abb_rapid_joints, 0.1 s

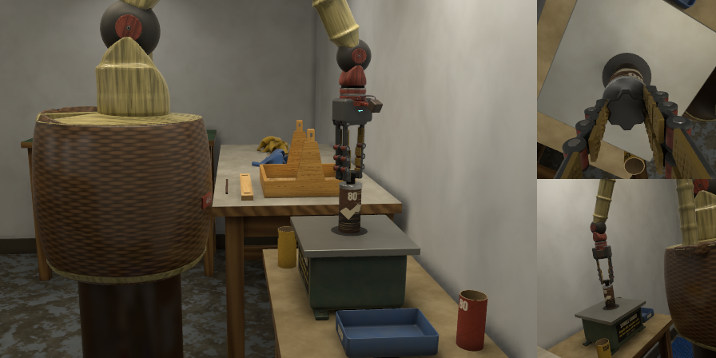R joints -23 21 36 96 0 26 -114, 510 201 323, 0 0 -100, -68 -73 0, 37. Torso joints 425. Base. Camera 596 -1128 574, -21 96 -20, 98 22 0
MoveAbsJ [-22.5,20.7,36.0,96.4,0.1,26.3,-114.4], vmax, fine, tool0;
g_MoveTo 37.2;
Set_torso [425.2];
Set_base [0.0,0.0,0.0];

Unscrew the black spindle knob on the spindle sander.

MoveAbsJ [-22.3,21.0,35.7,95.9,0.2,27.3,-143.2], vmax, fine, tool0;
g_MoveTo 28.9;
Set_base [0.1,0.1,0.0];
